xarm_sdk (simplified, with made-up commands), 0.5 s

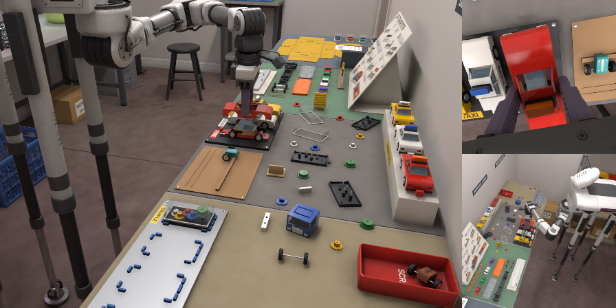R 595 11 907, 0 0 -100, -19 -98 0, 49. Base. Camera 560 -1041 1322, -1 88 -47, 100 1 1
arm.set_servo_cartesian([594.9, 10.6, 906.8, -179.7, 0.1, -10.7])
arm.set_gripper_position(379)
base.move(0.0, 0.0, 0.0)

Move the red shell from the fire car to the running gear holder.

arm.set_servo_cartesian([593.2, -31.1, 898.6, -179.6, -0.4, 10.8])
arm.set_gripper_position(302)
